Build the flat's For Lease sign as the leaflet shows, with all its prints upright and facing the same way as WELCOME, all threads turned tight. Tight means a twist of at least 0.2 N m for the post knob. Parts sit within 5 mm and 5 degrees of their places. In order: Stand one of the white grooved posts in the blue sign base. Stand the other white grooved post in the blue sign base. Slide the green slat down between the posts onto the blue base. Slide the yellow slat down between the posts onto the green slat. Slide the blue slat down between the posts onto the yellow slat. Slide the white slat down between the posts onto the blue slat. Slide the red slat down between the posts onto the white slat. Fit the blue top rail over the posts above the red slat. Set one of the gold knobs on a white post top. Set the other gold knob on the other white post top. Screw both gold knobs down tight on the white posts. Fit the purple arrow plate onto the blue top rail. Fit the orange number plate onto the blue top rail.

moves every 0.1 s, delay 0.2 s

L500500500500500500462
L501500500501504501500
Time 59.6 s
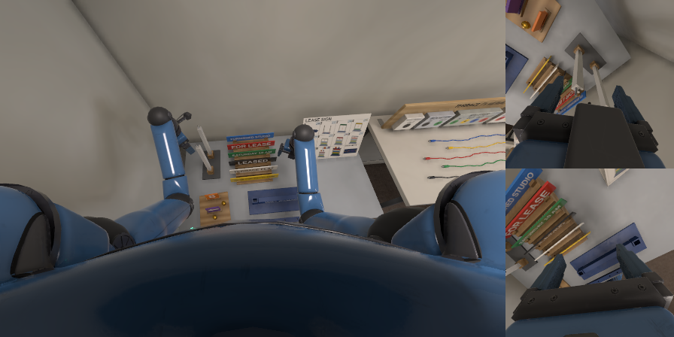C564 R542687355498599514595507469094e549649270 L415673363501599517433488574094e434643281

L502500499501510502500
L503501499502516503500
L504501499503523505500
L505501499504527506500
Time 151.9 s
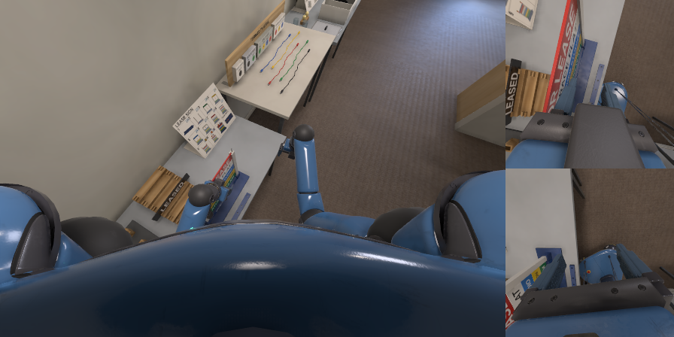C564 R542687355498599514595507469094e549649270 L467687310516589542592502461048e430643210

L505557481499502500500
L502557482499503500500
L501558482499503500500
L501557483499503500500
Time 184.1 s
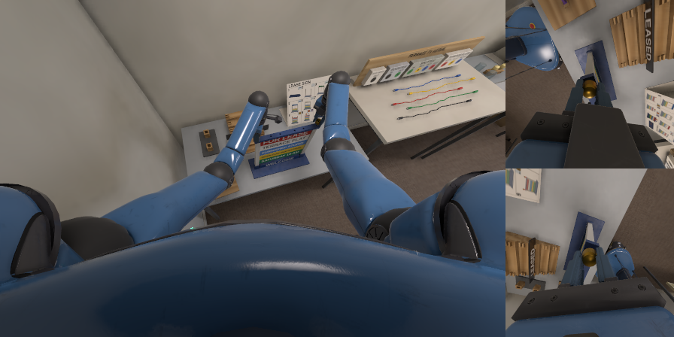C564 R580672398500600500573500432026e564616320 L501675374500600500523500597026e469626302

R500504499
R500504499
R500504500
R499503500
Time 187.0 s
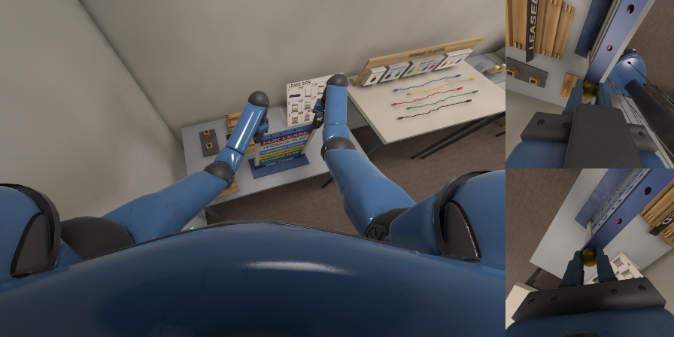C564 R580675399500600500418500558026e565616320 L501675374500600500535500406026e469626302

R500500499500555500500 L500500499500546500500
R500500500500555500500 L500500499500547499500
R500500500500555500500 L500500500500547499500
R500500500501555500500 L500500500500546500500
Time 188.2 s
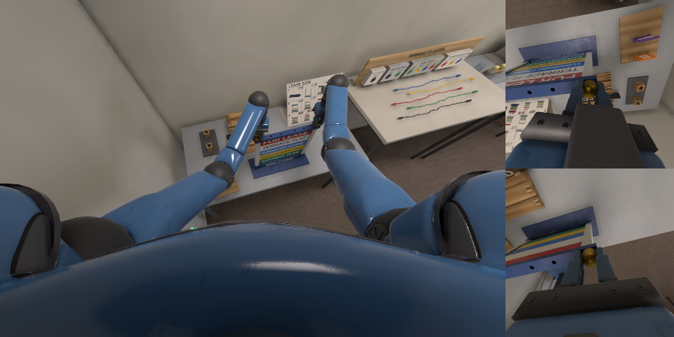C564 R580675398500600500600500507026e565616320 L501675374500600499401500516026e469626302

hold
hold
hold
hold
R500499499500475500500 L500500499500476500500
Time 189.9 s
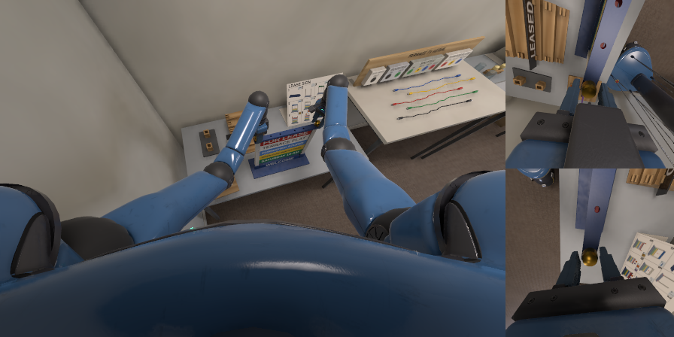C564 R580675398500600500424500565037e565616320 L501675374500600499559499419037e469626302

R500500500500442500500 L500499500500443500500
R500500499500442500500 L500499500500442500500
R500499499500443500500 L500500500500442500500
R500499500500442500500 L500500499500442500500
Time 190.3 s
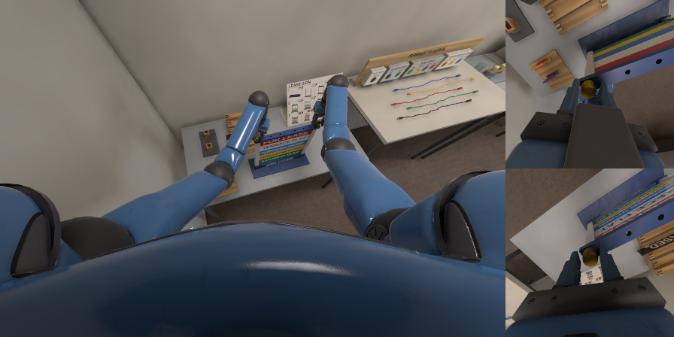C564 R580675398500600500402500483037e565616320 L501675374500600499600500494037e469626302

R500500500500442500500 L499500499500442500500
R499500500500442500500 L499499500500442500500
R499500500500442500500 L500499500500442500500
R500499500500442500500 L500499500500442501500
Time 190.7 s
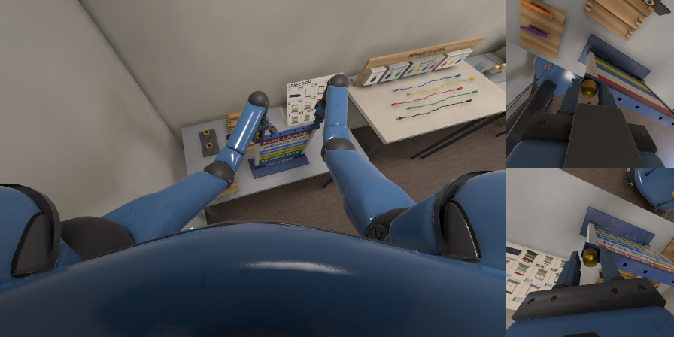C564 R580675398500600500451500413037e565616320 L501675374501600499567500574037e469626302

R500499500500442500500 L500500500500442501500
R500499500500442500500 L500500500500442500500
R500500499500442500500 L500500499500442500500
R499500499500442500500 L499499499500442500500
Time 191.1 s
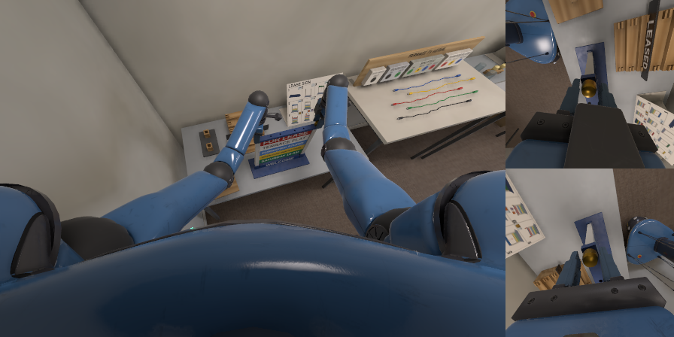C564 R580675398500600500547500412037e565616320 L501675374500600499474501597037e469626302

R499500499500446500463 L499499499500446500463
R500499500500467500500 L500500500500466500500
R500499500500489500500 L500500500
hold
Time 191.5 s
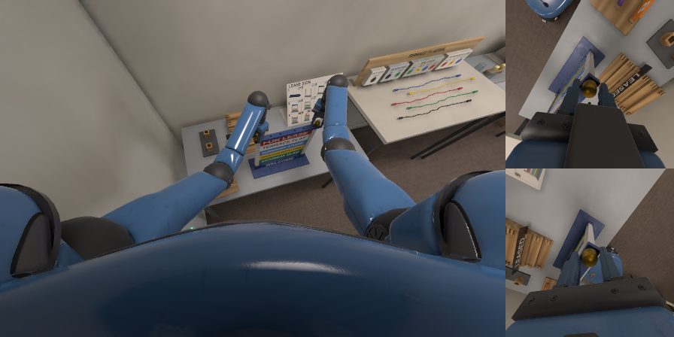C564 R580675398500600500589500455037e565616320 L501675374501600500423501563035e469626302

hold
hold
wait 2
R500500500500524500500 L500499500500524500500
R500500499500549500500 L500499500500549500500
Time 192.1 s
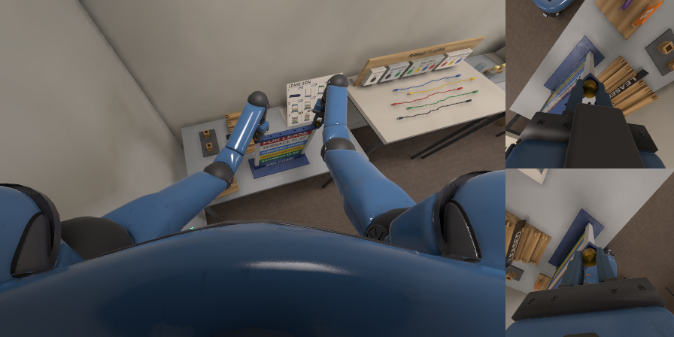C564 R580675398500600500590500457026e564616320 L501675374501600500422501563026e469626302

R500500499501557500500 L500499500501557500500
R500500499500558500500 L500499500501558500500
R500500500500558500500 L501499500501558500500
R500500500500558500500 L501499500500558500500
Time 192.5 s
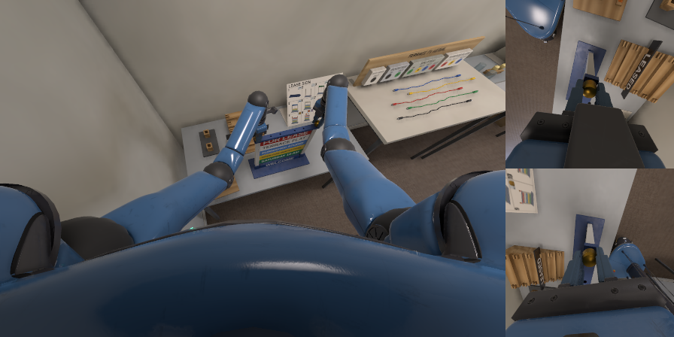C564 R580675398500600500541500409026e564617319 L501675374500600500481500598026e469626302

R499500500500558500500 L500499500500558500500
R499500500500558500500 L500499500500558500500
R500500499500558500500 L500499500500558499500
R500500499500558500500 L500499499500558499500
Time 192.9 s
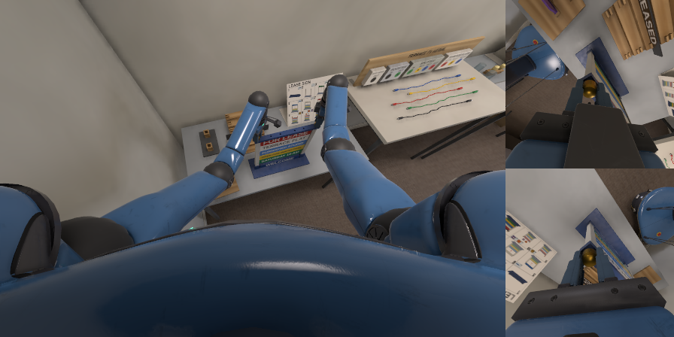C564 R580675398500600500455500411026e564616320 L501675374500600500564500577026e469626302

R500500500500558500500 L500499499501558499500
R499500500500558500500 L501499499501558500500
R499500500500558500500 L501499500500558500500
R500500500500558500500 L500499500500558500500
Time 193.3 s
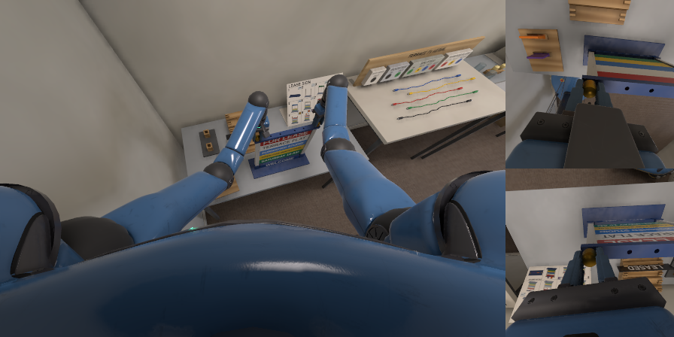C564 R580675398500600500401500490026e564616320 L501675374500600500599500488026e469627302

R500500500500558500500 L500500500500558499500
R500500500501558500500 L500500500500558500500
R500500500501558500500 L500500499500558500500
R500500500500558500500 L500500499500558500500
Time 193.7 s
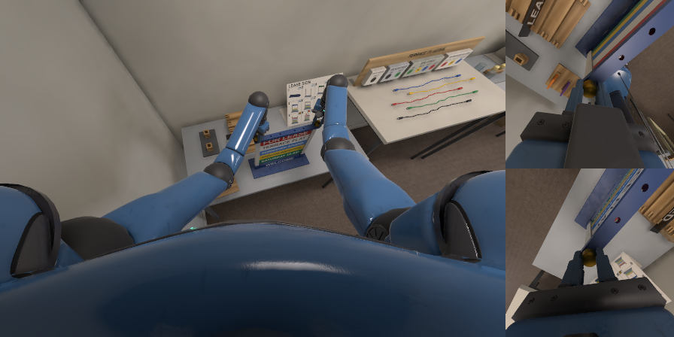C564 R580675398500600500422500562026e564616320 L501675374500600500562500421026e469626302

R500500500500558500500 L499500500500558500500
R500500500500558500500 L500500500500558500500
R500500500500558500500 L500500500500558500500
R500500500500558500500 L500500499500558500500
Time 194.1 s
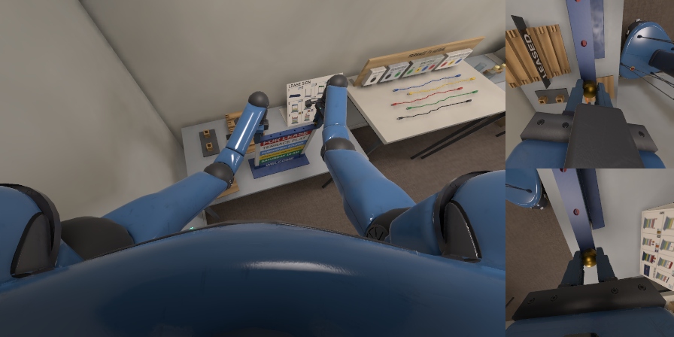C564 R580675398500600500499500600026e564616320 L501675374500600500478500402026e469626302

R500500500501558500500 L500500500500558500500
R500501499501558500500 L500500500500558500500
R501501499500558500500 L500500500500558499500
R501501500500554500511 L500500500500554499511
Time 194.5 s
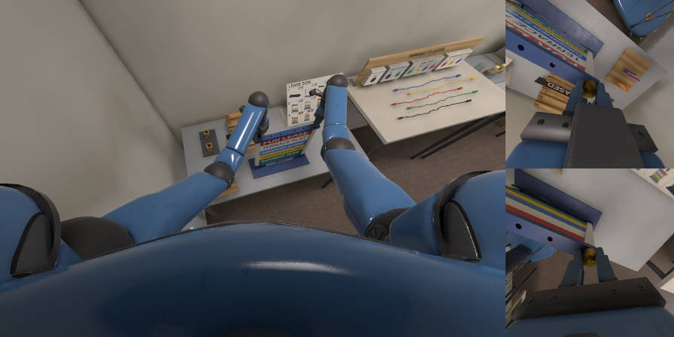C564 R580675398500600500577500564026e564616320 L501675374500600500411500455026e469626302

R500500500500534500500 L500500500500533499500
L500500500500511500500
L500500500500502500500
R500500500500500500500
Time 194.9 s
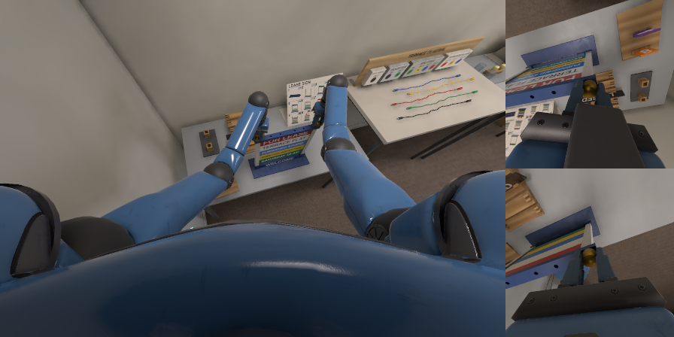C564 R580675398500600500600500506037e565616320 L501675374500600500401500516037e469626302

hold
hold
hold
hold
hold
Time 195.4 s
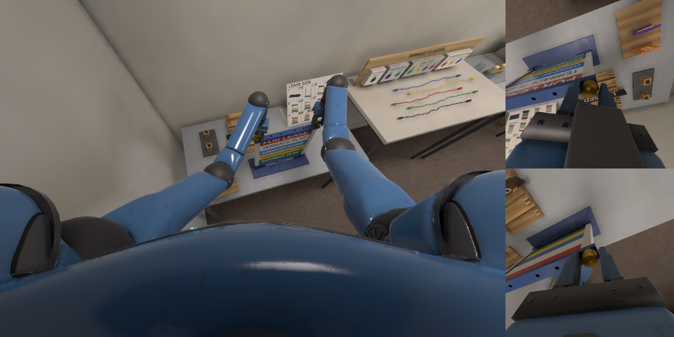C564 R580675398500600500600500506037e565616320 L501675374500600500401500517037e469626302

R501499500
hold
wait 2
R500500499500475500500 L500499500500475500500
R500500499500451500500 L500499500500451500500
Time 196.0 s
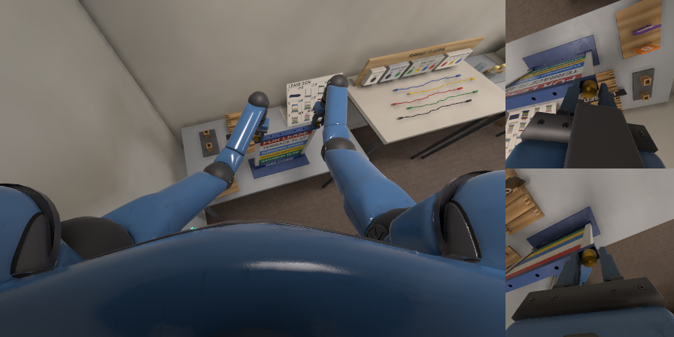C564 R580675398500600500600500506037e565616320 L501675374500600500401500517037e469626302

R500500500500443500500 L500499499500443500500
R500500500500442500500 L500500499500442500500
R500499500500442500500 L500500500500442500500
R500499500500442500500 L500500500500442500500
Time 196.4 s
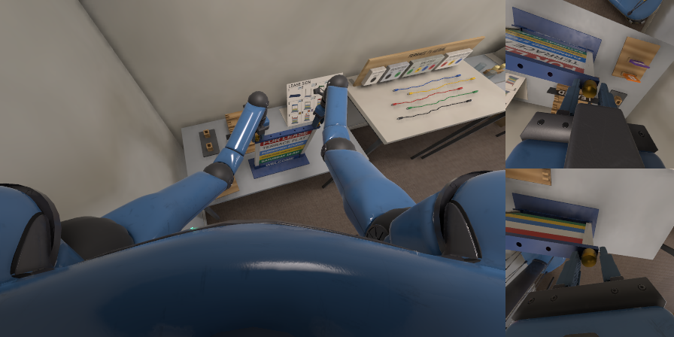C564 R580675398500600500564500577037e565616320 L501675374500600500420500440037e469627302

R500499500500442500500 L500499500500442500500
R500500500500442500500 L500499500500442500500
R500500499500442500500 L500499500500442500500
R500500499500442500500 L500500499499442500500
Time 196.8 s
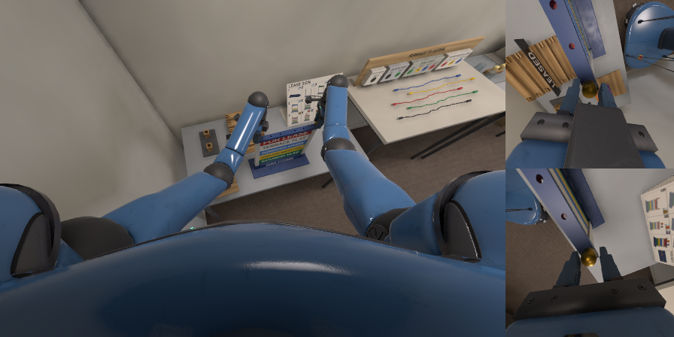C564 R580675398500600500470500595037e565616320 L501675374500600500508500400037e469627302

R500499500500442500500 L500500499499442500500
R500499500500442500500 L500499500500442501500
R500499500500442500500 L500500500500442501500
R500500500499443500500 L500500500500443500500
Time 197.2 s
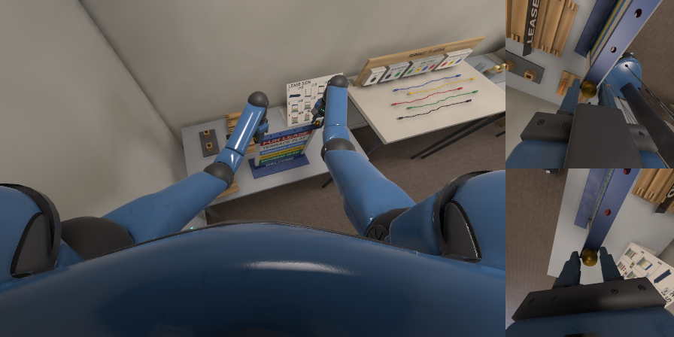C564 R580675398500600500412500547037e565616319 L501675374500600500576500435037e469626302

R500500500500443500500 L500500500500443500500
R499500500500442500500 L500500500500442500500
R499500499500442499500 L500499499500442500500
R500499500500442500500 L499499499500442500500
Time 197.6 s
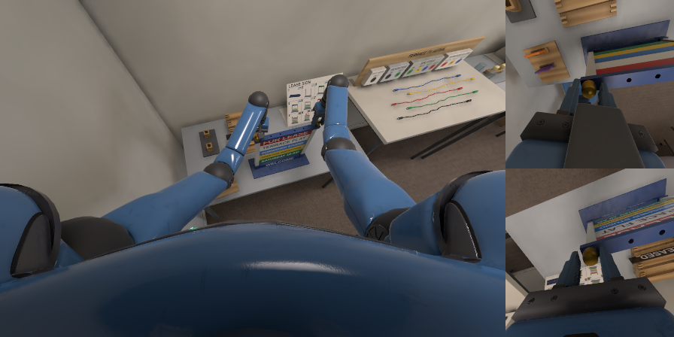C564 R580675398500600500408500462037e565616320 L501675374500600500599500517037e469626302

R500500499500442500500 L499500500500442500500
R500499500500442500500 L500500500500442500500
R499500499500442500500 L500500500500442500500
R499499500500442500500 L500500500500442500500
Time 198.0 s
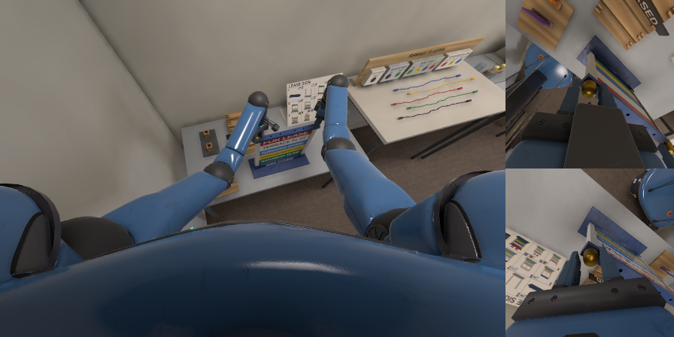C564 R580675398500600500472500404037e565616320 L501675374500600500549500587037e469626302

R500500499500442500500 L500500500500442500500
R500499499500442500500 L500499499500442500500
R500500499500442500500 L500499499500442500500
R500500500500446500463 L500500500500446500463
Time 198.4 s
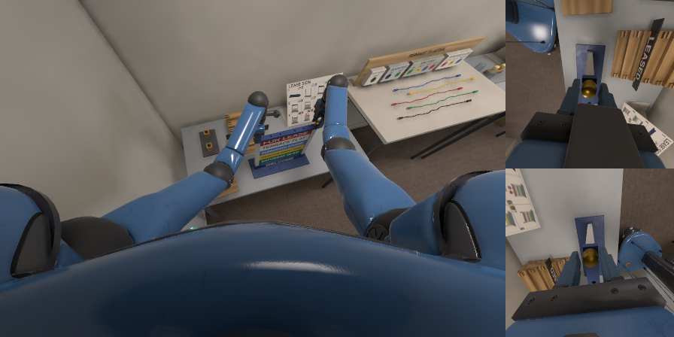C564 R580675398500600500557500418037e565616320 L501675374500600500463500593037e469626302

R500499500501467500500 L500500500500467500500
R500499499501489500500 L500499500500489500500
R500500499
hold
